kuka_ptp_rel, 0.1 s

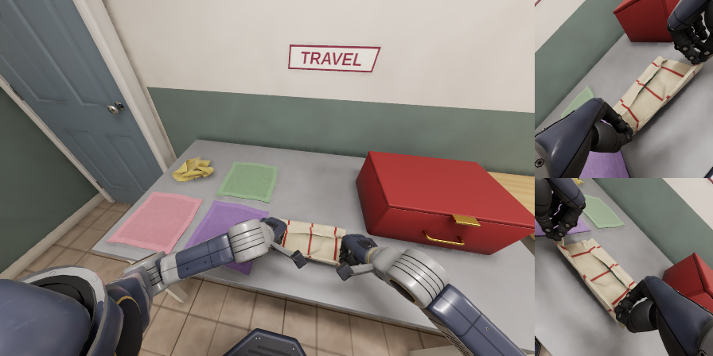R joints 77 50 -101 132 30 -79 37, 376 -164 870, 0 0 -100, 97 25 0, 0, tips 15 41 124, 22 49 125, 7 49 126, -13 46 122, -28 49 110. L joints 38 38 -86 125 14 -96 48, 382 45 872, 0 0 -100, -96 26 0, 0, tips 16 -41 125, 22 -49 125, 7 -48 126, -12 -47 122, -28 -49 109. Torso joints 539. Base. Head 12 43. Camera 114 16 1406, 72 15 -68, 20 -98 0

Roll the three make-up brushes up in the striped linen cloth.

R: PTP_REL {A1 -1.52, A2 0.37, A3 2.13, A4 -0.75, A5 1.25, A6 -0.55, A7 -0.23}
R: GRIP(0.4)
L: PTP_REL {A1 -1.00, A2 0.71, A3 1.67, A4 -0.46, A5 1.03, A6 -0.31, A7 -0.29}
L: GRIP(0.1)
